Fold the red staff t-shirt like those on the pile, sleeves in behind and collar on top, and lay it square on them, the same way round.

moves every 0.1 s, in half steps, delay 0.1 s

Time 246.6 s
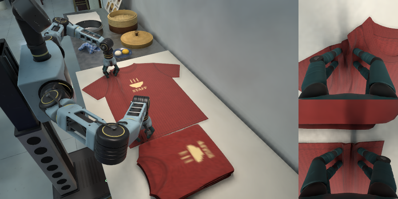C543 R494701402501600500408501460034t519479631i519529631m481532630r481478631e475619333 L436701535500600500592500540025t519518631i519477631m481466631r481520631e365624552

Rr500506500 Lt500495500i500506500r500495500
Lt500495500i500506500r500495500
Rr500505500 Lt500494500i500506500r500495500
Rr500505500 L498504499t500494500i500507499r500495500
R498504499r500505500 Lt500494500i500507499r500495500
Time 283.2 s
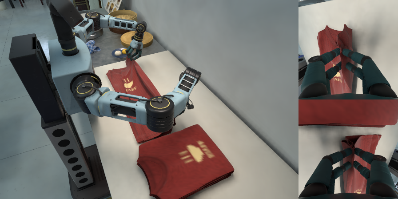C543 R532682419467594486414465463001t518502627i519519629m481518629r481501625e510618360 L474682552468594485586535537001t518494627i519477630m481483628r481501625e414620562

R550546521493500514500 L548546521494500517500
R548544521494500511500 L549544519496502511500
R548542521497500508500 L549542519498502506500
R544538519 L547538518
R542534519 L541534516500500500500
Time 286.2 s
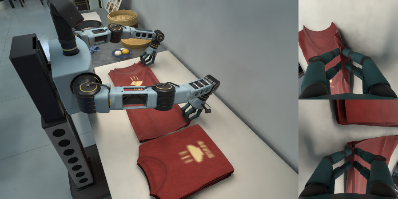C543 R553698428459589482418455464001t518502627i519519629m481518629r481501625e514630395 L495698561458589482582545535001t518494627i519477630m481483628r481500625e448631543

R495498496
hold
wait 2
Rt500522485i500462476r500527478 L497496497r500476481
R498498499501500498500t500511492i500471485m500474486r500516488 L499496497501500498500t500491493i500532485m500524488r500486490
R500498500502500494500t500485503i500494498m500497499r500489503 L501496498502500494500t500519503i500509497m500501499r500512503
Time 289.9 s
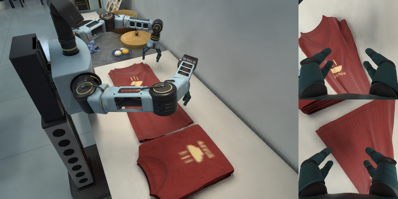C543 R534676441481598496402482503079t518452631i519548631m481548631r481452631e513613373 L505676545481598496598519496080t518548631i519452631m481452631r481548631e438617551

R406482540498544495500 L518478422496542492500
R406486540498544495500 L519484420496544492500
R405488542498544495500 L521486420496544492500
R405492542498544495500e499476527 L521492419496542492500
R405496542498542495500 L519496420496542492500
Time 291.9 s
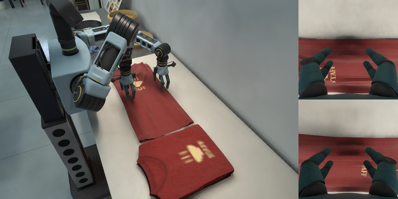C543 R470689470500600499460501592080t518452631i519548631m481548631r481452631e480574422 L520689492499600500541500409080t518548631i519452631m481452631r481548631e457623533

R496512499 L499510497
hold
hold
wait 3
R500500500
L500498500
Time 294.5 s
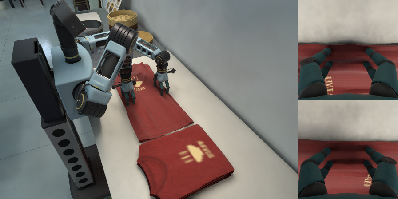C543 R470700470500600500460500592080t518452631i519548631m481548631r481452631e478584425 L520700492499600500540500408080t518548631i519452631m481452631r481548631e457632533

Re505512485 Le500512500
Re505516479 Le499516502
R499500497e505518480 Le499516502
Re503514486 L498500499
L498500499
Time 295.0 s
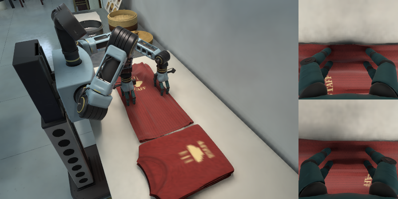C543 R470700470500600500460500592080t518452631i519548631m481548631r481452631e478586422 L520700492500600500540500408080t518548631i519452631m481452631r481548631e457634533

hold
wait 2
R499502497 L499502497
R499506497502500501500 L497506497501500498500
R499508497 L497508497
R499510497 L496508499
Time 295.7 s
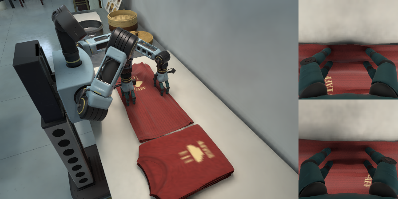C543 R470700470500600500460500592080t518452631i519548631m481548631r481452631e478587421 L520700492500600500540500408080t518548631i519452631m481452631r481548631e457635533

R499508497
L498506499
hold
hold
L499506497
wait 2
Rt500499501 Li500500499
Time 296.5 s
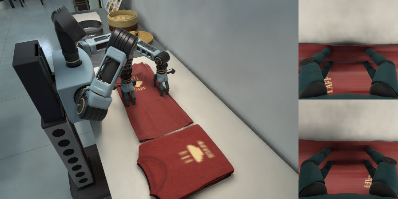C543 R470701470500600500460500592080t518452631i519548631m481548631r481452631e478587421 L520701491500600500540500408080t518548631i519452631m481452631r481548631e457636533

Rm500500501
Lt500499500
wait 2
Rt500503500i500495500m500496500r500505500 L498506499t500495500i500507501m500505500r500495500
hold
Rt500503499i500495500r500505500 Lt500495500i500507501m500505500r500495500
R498504499t500504500i500495500m500496500r500506500 Lt500495500i500506500m500506500r500494500
Rt500505500i500494500m500496500 L498506499t500495500i500505500m500506500
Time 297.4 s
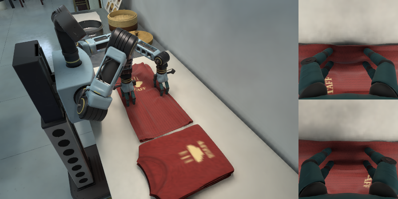C543 R470701470500600500460500592076t518454631i519545631m481546631r481455631e478587421 L520701491500600500540500408070t518543631i519457631m481454631r481545631e457636533

Rt500506500m500495500r500506500 Lt500495500i500505500m500506500r500494500
Ri500494500m500495500r500506500 Lt500495500i500505500m500506500r500494500
R501506498t500505500i500494500m500495500r500506500 Lt500495500i500505500m500506500
Rt500505500m500495500r500506500 L499508497t500495500i500505500m500506500r500494500
Rt500506500i500494500m500495500 Lt500495500i500505500m500506500
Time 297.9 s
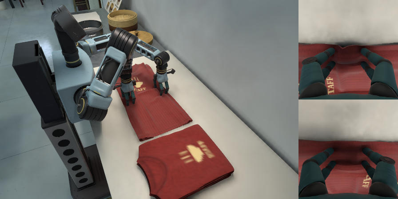C543 R470701470500600500460500592065t518459631i519540631m481542631r481460631e478587421 L520701491500600500540500408059t518536631i519461631m481459630r481540630e457636533

Rm500495500r500506500 Lt500495500i500505500r500494500
R498504499t500505500i500495500m500495500 L498506499t500495500i500505500m500506501r500494501
Rt500505500i500495500m500495500r500505500 Lt500495500i500500501m500501501
Rt500505500i500495500m500499500r500505500 Lt500495500r500495500
R500506500t500505500i500495500 L500508500t500495500r500495500
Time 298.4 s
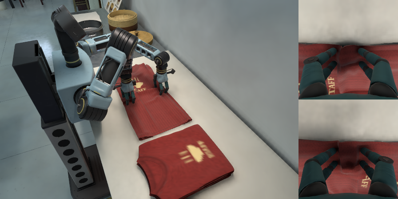C543 R470701470500600500460500592054t518465631i519536631m481537631r481465631e478587421 L520701491500600500540500408049t518530631i519465631m481462631r481535631e457636533

Rt500505500i500495500m500501500r500505500 Lt500495500i500499500r500495500
Lt500495500r500495500
Rt500505500i500500501r500504500 L499506502t500495500r500495500
Rr500500501 Lt500495500
Rt500504500 Lt500495500r500501500
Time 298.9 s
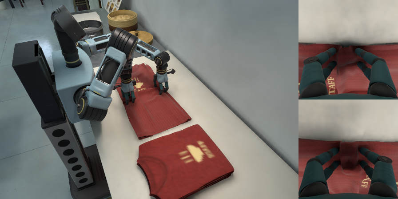C543 R470701470500600500460500592047t518471631i519534631m481537631r481469631e478587421 L520701491500600500540500408043t518523631i519464631m481462631r481531631e457636533

R498504499t500504500 L498508499t500495500
Rt500504500r500499500 Lt500495500
Rt500504500 Lt500495500
R500506500t500504500 Lt500495500
Rt500504500 L498506499t500494500
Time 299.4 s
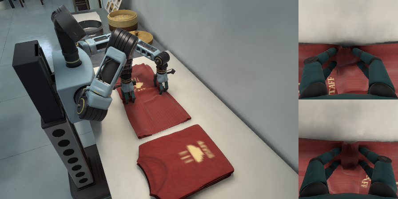C543 R470701470500600500460500592043t518475631i519534631m481537631r481468631e478587421 L520701491500600500540500408036t518516631i519464631m481462631r481531630e457636533

Rt500504500 Lt500494500
Rt500509498i500483497m500483498r500516497 Lt500494500
Rt500520492i500464488m500464490r500534488 Lt500494500
R498504499t500529485i500452475m500451478r500546476 Lt500494500
Rt500525487i500461477m500461479r500537478 Lt500494499
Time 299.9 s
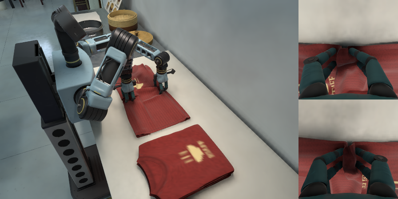C543 R470701470500600500460499592009t519489627i519514627m481516627r481489626e478587421 L520701491500600500540500408028t518508632i519464631m481462631r481531630e457636533

R498502499t500522489i500469481m500472483r500527483 Lt500493499
R498504499i500470482m500472484r500527484 Lt500494497i500509499m500509499r500492499
Rt500522489i500469481m500471483r500527483 Lt500485491i500528493m500529494r500473493
R498506499t500523488i500468480r500528482 Lt500477483i500544482m500545483r500459481
Ri500467479m500470481r500528481 L500506500t500476483i500543478m500544479r500460478
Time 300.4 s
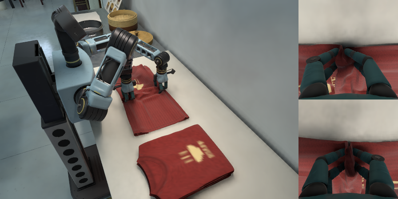C543 R470701470500600500460499592005t518491627i519513627m481513627r481492626e478587422 L520701491500600500540500408005t518496627i519475629m481477629r481516628e457636533

Rt500523487r500529481 L500506500t500477484i500540478m500531483r500474484
Ri500466478r500529480 Lm500529484r500477486
Rt500524486m500469480 L498506499i500541478m500529483r500477485
Lm500530483r500477485
R500504500 L498508499r500476485
hold
R498506499 Lr500476484
L498506499i500541477m500531482
hold
L498508499
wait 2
R500504500 L498506499
hold
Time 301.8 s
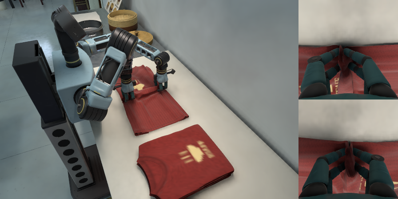C543 R470701470500600501460499592005t518492628i519513628m481513627r481493626e478587422 L520701491500600500540500408003t519496627i519476629m481484628r481506625e457636533

R498506499
L498508499
hold
hold
L498506499
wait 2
R500502500 L498504499
R500492500e501490504 L498494499e501490498
R498476499e501474504 L498478499e501474498
R498456499i500465477e501458503 L498456499e500458500
R498440499m500468480r500529479e501446496 L498438499e500446500
R499436497e502444494 L497436497e501444498
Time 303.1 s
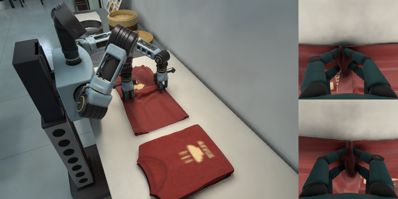C543 R470698470500600500460500592005t518492628i519513628m481513627r481493626e478584422 L520698492500600500540500408003t519496628i519476629m481484628r481506625e457632533

R499442497e503448499 L499442497e501446498
R499446497t500524485m500468479r500530479e502450501 L499446497e501448498
R498450499e503452503 L500450500e501450498
R498448499e501450503 L498448499e501450498
R498448499e504450501 L498446499e501450498
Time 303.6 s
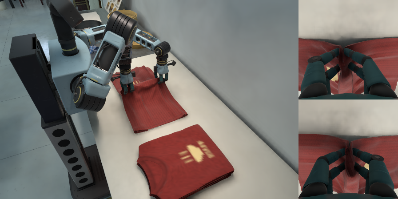C543 R470685470500600500460499592005t518492628i519513628m481513628r481493627e478571421 L520685491500600500540500408003t519496628i519476630m481484628r481506625e456620533

R499450497e503450503 L499448497e501450498
R499460497e503454510 L499458497e503454497
R499476497 L499476497
hold
hold
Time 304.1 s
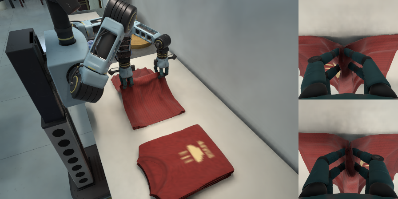C543 R470676470500600500460499592005t518492628i519513628m481513628r481493627e478561422 L520676491500600500540500408003t519496628i519476630m481484628r481506625e457610533

hold
hold
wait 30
R498492499 L498492499
R498482499 L498482499
R499470497 L498468499
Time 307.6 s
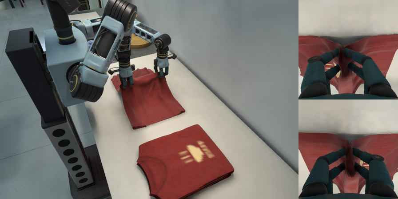C543 R470675470500600500460500592005t518492628i519513628m481513628r481493627e478561422 L520675491500600500540500408003t519496628i519476630m481484628r481506625e457610533

R497458497 L497458497
R497446497 L499444497
R497434497 L499432497
R497426497 L498426499
R497422497 L498422499
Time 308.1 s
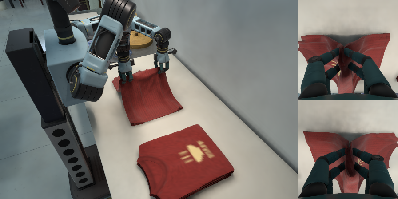C543 R470666470500600501460499592005t518492628i519513628m481513628r481493627e478557416 L520666491500600500540500408003t519496628i519476630m481484628r481506625e456605534

R498420499 L498420499502498501500
R498420499 L498418499
R498420499498500499500 L499418497
R498420499 L499420497
R498420499 L499418497
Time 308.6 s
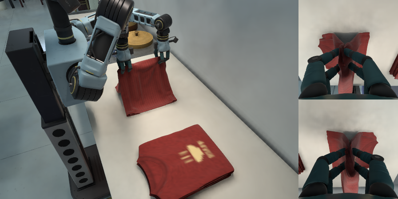C543 R470649470500600501460499592005t518492628i519513628m481513628r481493627e477552405 L520649492500600500540500409003t519496628i519476630m481484628r481506625e455598533

R499420497 L498418499
R497420497 L498418499
R497420497 L498420499
R496422499 L497420497
R498420499 L497420497
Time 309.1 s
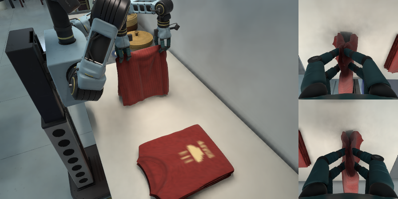C543 R470631469500600500460500592005t518492628i519513628m481513628r481493627e475549398 L520631492500600500540500408003t519496628i519476630m481484628r481506625e455591530

R498422499 L498420499
R498426499 L498424499e498456470
R498434499r500530478 L498434499e495454471
R498444499 L496444499e496462473
R498458499 L496458499e499476478
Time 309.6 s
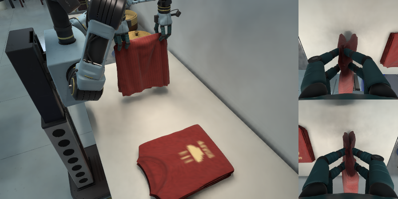C543 R470615470500600500460500592005t518492628i519513628m481513628r481493627e473548394 L520615492500600500540500408003t519496628i519476630m481484628r481506625e455582524

R498472499 L498470499
R498484499 L498482499
hold
hold
hold
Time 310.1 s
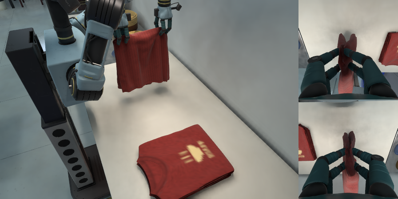C543 R470609470500600500460500592005t518492628i519513628m481513628r481493627e472547393 L520609492500600500540500408003t519496628i519476630m481484628r481506625e454579522

hold
hold
hold
hold
hold
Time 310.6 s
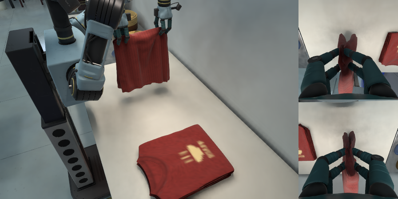C543 R470609470500600500460500592005t518492628i519513628m481513628r481493627e472547393 L520609492500600500540500408003t519496628i519476630m481484628r481506625e454579522

hold
hold
hold
hold
hold
